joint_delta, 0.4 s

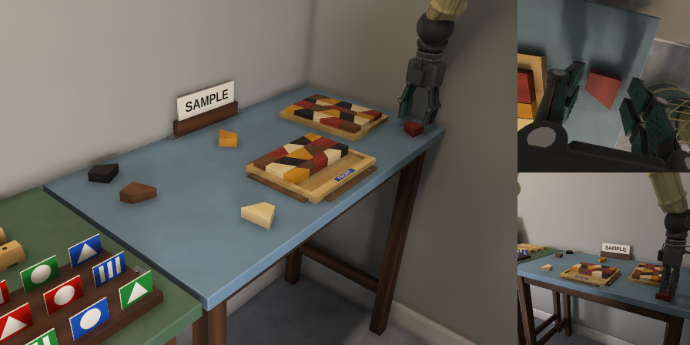R joints 156 21 -54 119 15 -31 50, 394 -695 49, 0 0 -100, -88 47 0, 58. Torso joints 477. Camera 440 600 530, 25 -84 -48, -95 -31 4

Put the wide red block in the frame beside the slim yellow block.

R495514508501493516507500
